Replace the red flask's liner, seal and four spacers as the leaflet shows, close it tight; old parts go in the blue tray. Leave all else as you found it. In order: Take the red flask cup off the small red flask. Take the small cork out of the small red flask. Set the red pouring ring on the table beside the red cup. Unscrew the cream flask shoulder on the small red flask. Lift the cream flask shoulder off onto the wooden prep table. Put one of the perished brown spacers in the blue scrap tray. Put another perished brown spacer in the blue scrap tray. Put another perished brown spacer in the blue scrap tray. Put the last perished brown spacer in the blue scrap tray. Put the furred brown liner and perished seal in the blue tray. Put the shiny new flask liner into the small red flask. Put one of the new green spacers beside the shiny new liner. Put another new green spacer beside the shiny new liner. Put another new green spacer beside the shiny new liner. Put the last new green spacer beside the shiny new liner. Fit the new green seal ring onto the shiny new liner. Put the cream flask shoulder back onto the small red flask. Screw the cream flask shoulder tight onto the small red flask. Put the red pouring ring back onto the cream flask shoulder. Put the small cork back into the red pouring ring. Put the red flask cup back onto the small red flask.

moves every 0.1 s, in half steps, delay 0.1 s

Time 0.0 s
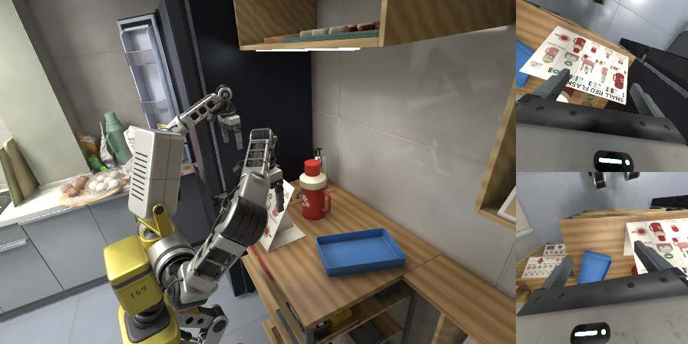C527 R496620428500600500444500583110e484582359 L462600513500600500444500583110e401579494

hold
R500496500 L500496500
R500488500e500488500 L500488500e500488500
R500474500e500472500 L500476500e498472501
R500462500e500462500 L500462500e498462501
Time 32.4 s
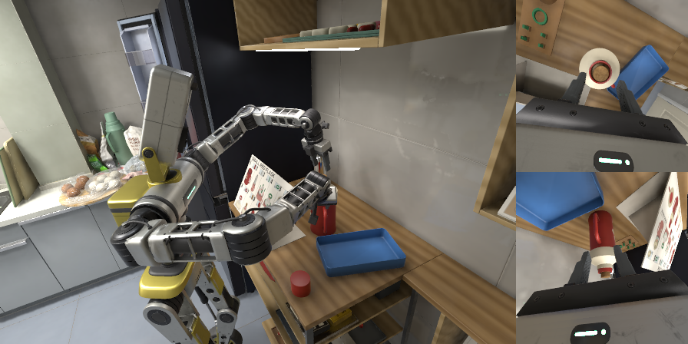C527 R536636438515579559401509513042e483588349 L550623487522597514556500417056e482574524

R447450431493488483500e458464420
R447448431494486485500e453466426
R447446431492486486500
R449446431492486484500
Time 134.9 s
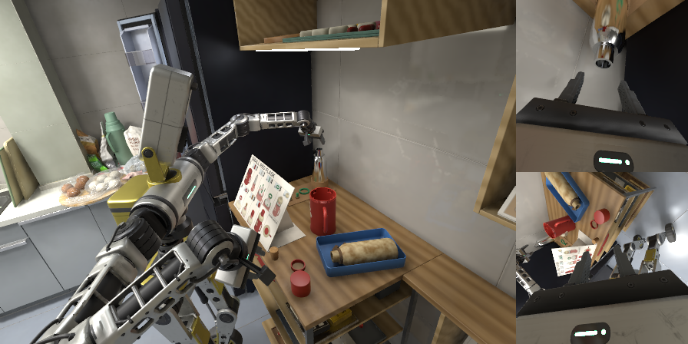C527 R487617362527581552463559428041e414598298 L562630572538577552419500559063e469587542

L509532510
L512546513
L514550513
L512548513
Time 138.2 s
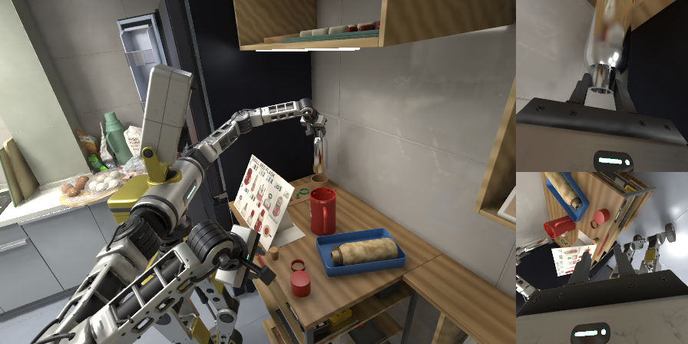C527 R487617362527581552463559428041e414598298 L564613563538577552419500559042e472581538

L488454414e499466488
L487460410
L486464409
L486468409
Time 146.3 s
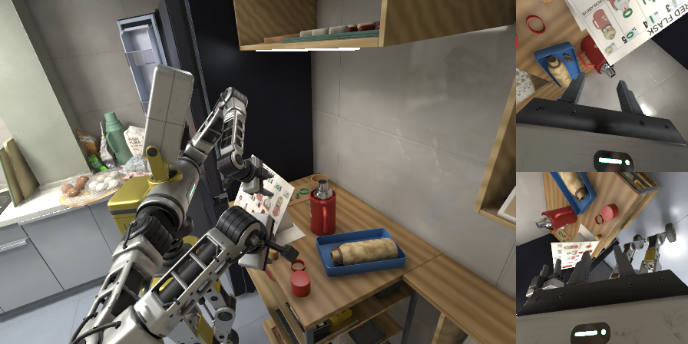C527 R497617375518581556475559423041e438598302 L498616453547570553504438579058e469549491

B500500560
L498500501 B500500565
R501500502 B500500569
B500500572
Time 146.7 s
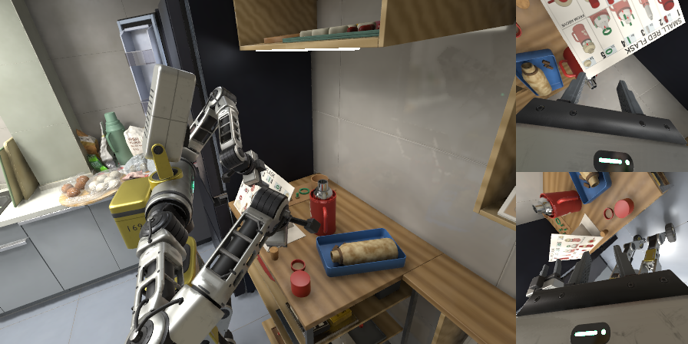C527 R506617393507581558490559420041e463598310 L492617469537570561489438578058e455549502

B500500575
B500500578
B500500580
B500500582
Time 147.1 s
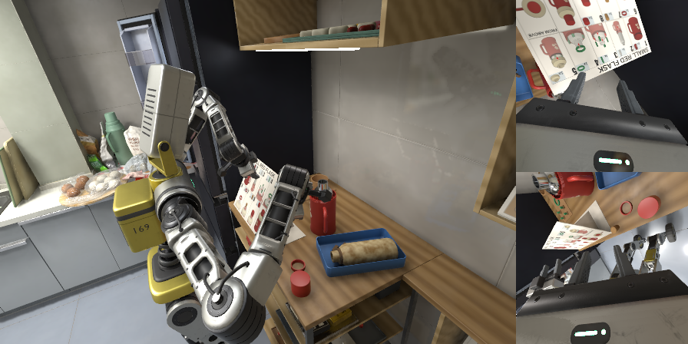C527 R511617418493581558509559420041e490598327 L480616488521570568471439573058e437549511

B500500582
B500500582
B500500582
B500500581
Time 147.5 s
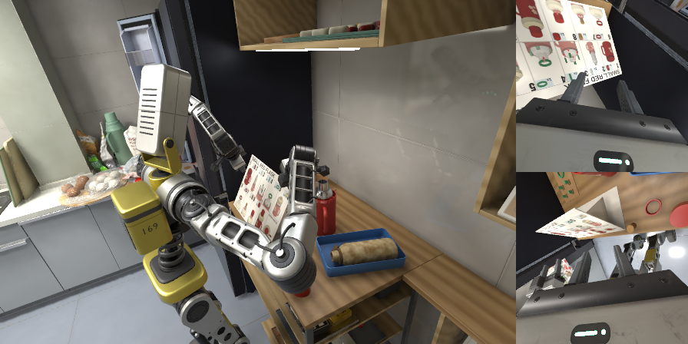C527 R511617444479581555529559424041e513598351 L463616504504570571453439563058e415549516

B500500580
B500500578
B500500574
B500500571
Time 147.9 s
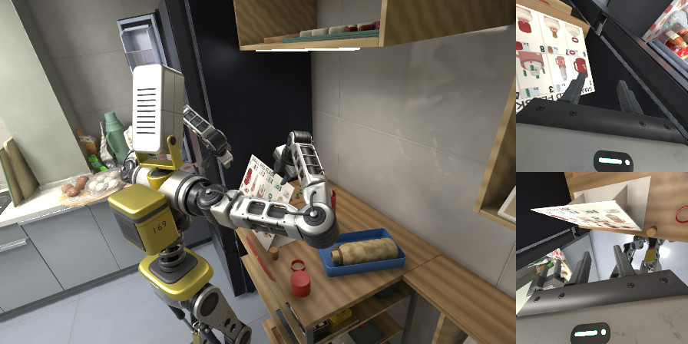C527 R503617471465581547549559435041e529598378 L440617516484570569438439548058e394549515

L500500500 B500500567
B500500563
B500500558
B500500553
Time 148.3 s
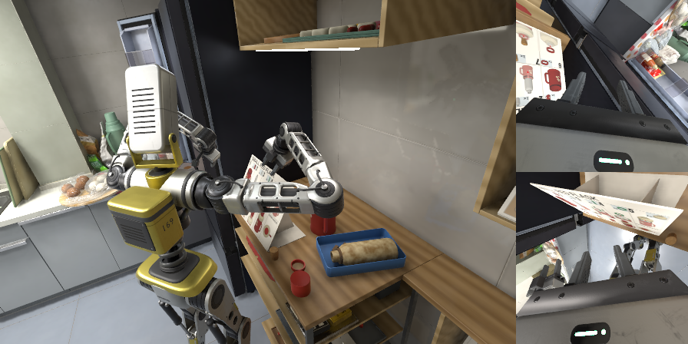C527 R494617488457581540559559445041e536598403 L425617521472570565430439537058e378549511

B500500547
R502500499 B500500541
L502500499 B500500535
B500500529
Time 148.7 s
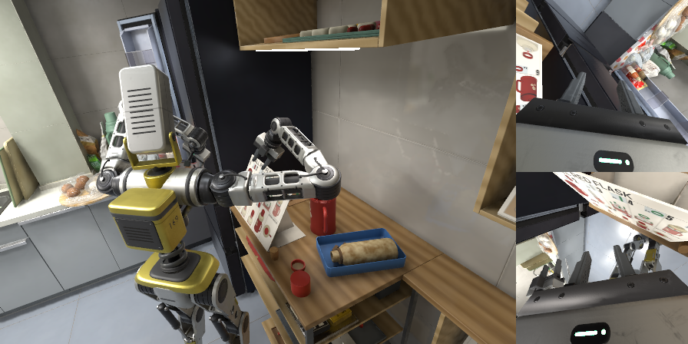C527 R485617499452581533566559454041e539598420 L412617522464570561426439527058e367549506

B500500522
B500500514
R501500498 B500500507
L502500499
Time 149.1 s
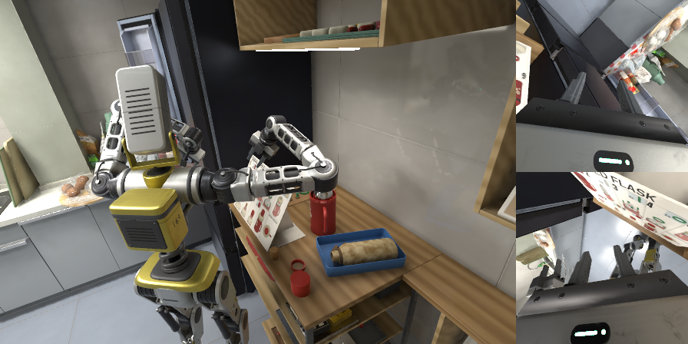C527 R481617503450581530569559458041e539598426 L406617522460570559424439522058e364549504

hold
hold
hold
R513506511488516501487
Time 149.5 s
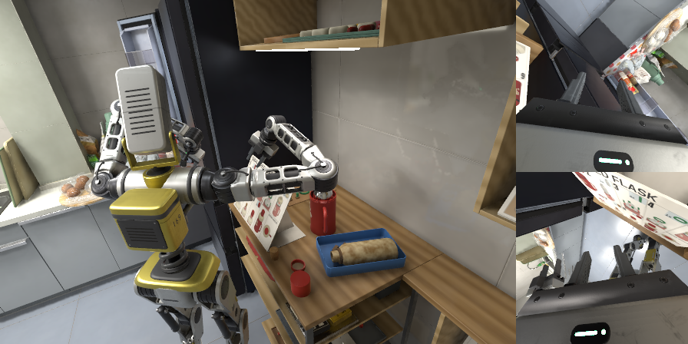C527 R481617503450581531569559458041e539598426 L406617522460570559424438522058e364549504

R531514525474536503500
R548512541461556502500
R562508554451570501500
R567516565451578501500
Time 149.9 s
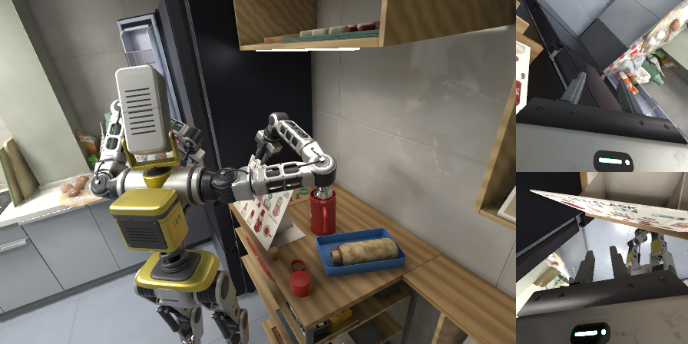C527 R491619512459588525543542420028e539595435 L406617522460570559424438522058e364549504

R564528570456578497500
R560542569462574496500e488484563
R553556567467570494500e485484560
R548566564473566493500
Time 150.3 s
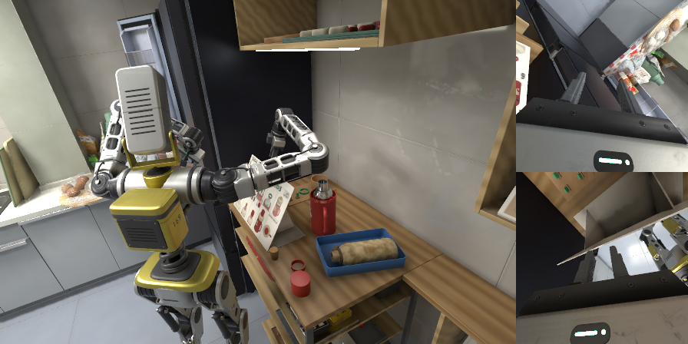C527 R504628527473595516491514401028e536592450 L406617522460570559424438522058e364549504

R545572559477562492500
R541580551479558491500
R535586547483554490500
R530590542487552491500
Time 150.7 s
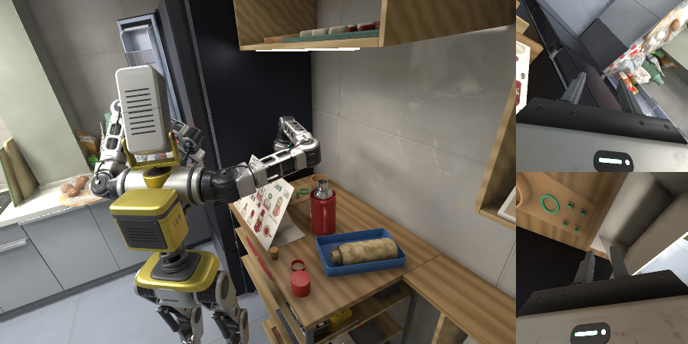C527 R513645538484598509449499414028e532594462 L406617522460570559424438522058e364549504

R528592536487550491500
R525594531489548490500e477524545
R521596525491546490500e476528544
R517596518491544490500e475530538
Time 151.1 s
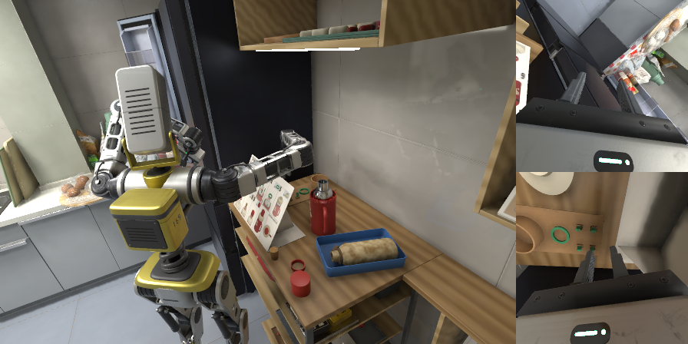C527 R519666545493600504421497439028e527600472 L406616522460570559424438522058e364549504

R516590512493540489500
R510568508496532493500
R505546503497522495500
R502522499499512496500
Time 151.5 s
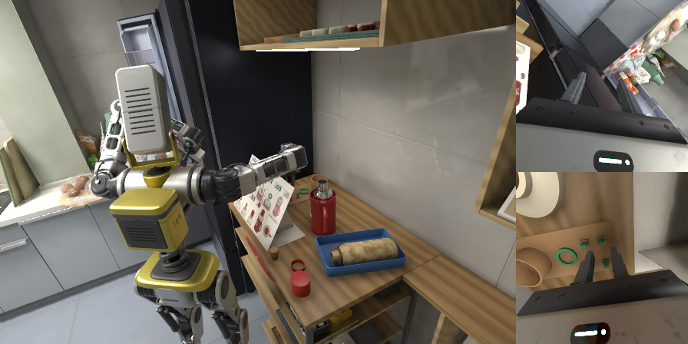C527 R521682547500600500408500461028e522606478 L406617522460570559424438522058e364549504

R500508500
R500500500
hold
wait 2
R499520498
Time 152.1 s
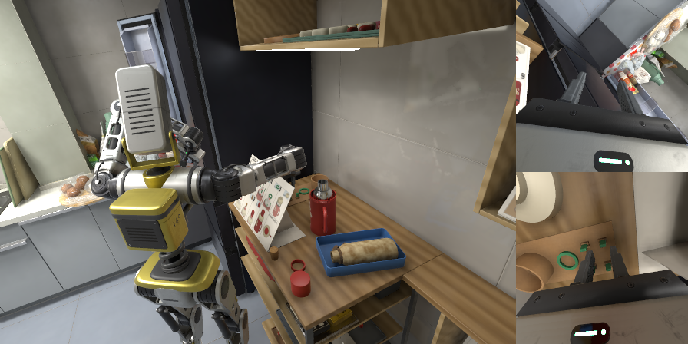C527 R521682547500600500408500462028e522606478 L406617522460570559424438522058e364549504

R499540498
R499546498
R498544501
R500536500
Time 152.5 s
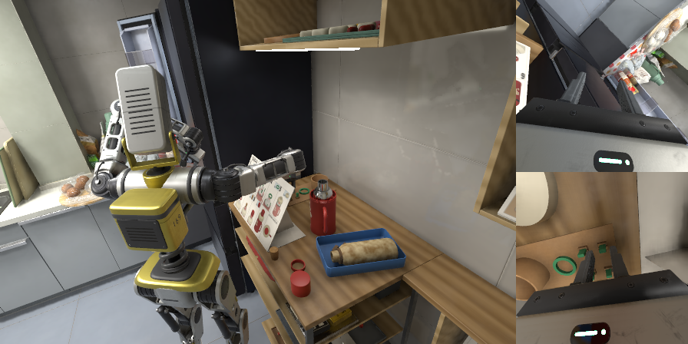C527 R521690547500600500408500462028e521611479 L406617522460570559424438522058e364549504

R500524500
R500512500
hold
hold
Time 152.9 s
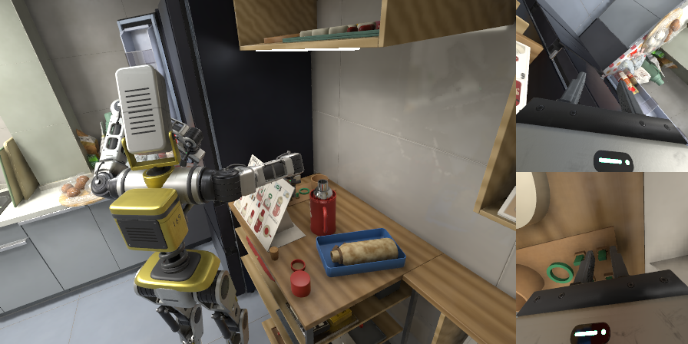C527 R521695547500600500408500462028e520613480 L406617522460570559424438522058e364549504

R500500500500500500471
hold
hold
hold
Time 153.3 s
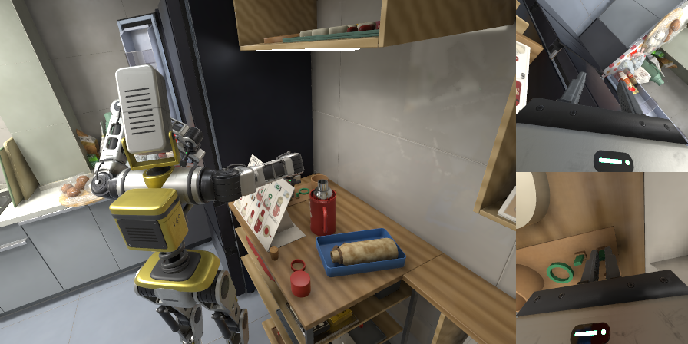C527 R521695547500600500408500462012e520613480 L406617522460570559424438522058e364549504

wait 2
R500480500
R500458500e511474493
R501442498500498500500e514462490
R504432493500496500500
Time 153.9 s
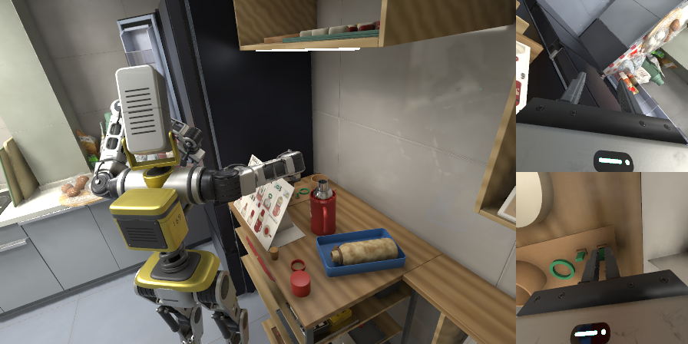C527 R521689547500600500408500461012e522608478 L406617522460570559424438522058e364549504

R511416487500494500500
R519402478498494501500
R526398472498492501500
R533402468500492500500
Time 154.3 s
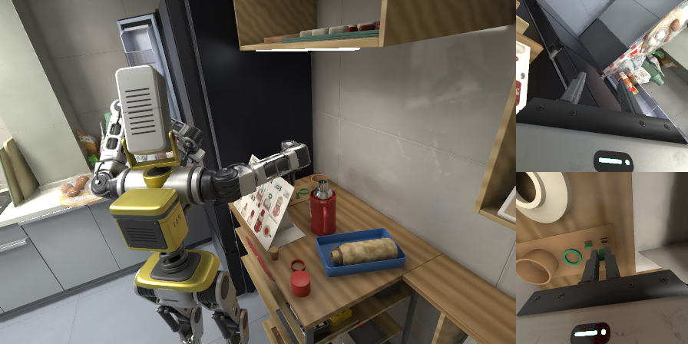C527 R524669543500600500410500457012e528599471 L406617522460570559424438522058e364549504

R543408466500492500500e522462457
R550412462498490501500e518466458
R555418456498490501500e517474456
R562424452500490500500e517480456
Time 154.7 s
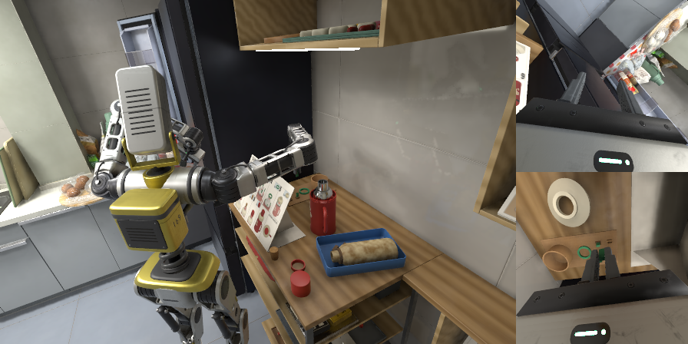C527 R534649535500600500413500451012e532592461 L406617522460570559424438522058e364549504

R567434447500490500500e516484452
R569444440498490501500
R571458432498490501500
R569470424499490498500
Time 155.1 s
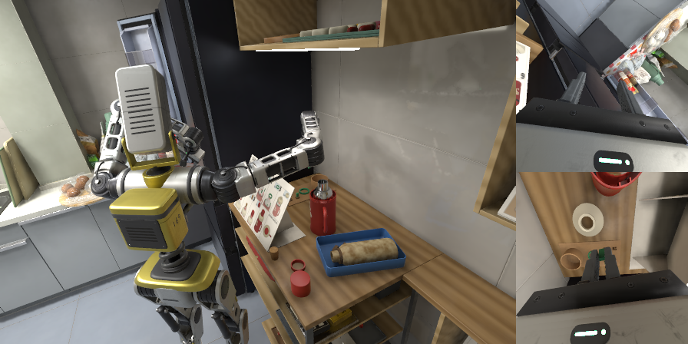C527 R551634520499600500418500443012e536590450 L406617522460570559424438522058e364549504

R562488413499490498500
R550504406500490500500
R536522401500492500500
R521534401498494501500
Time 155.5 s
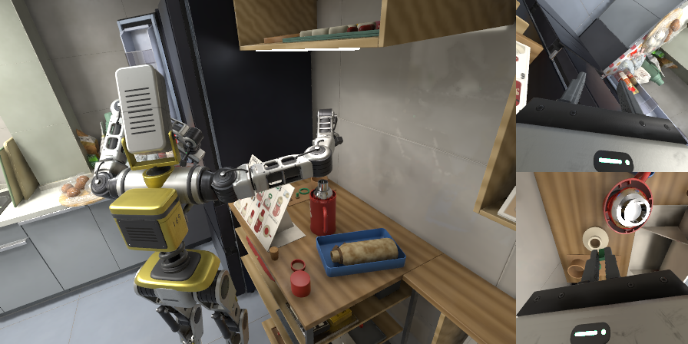C527 R561634502500600501421500438012e539595433 L406617522460570559424438522058e364549504

R501540404
R489542412
R484536434
R484526457e489526457
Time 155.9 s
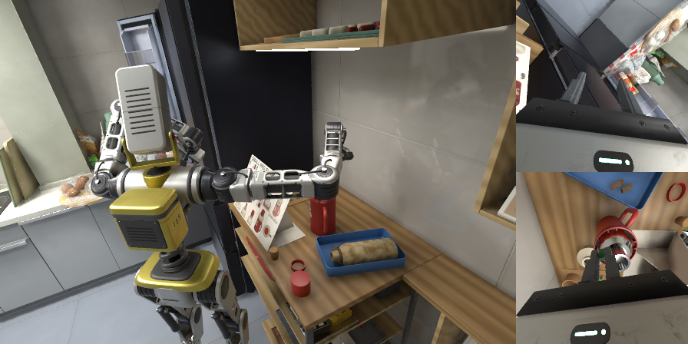C527 R561642482500600500423500437012e537603414 L406617522460570559424438522058e364549504

R490514480
R497504495500500500500
R500500500
hold
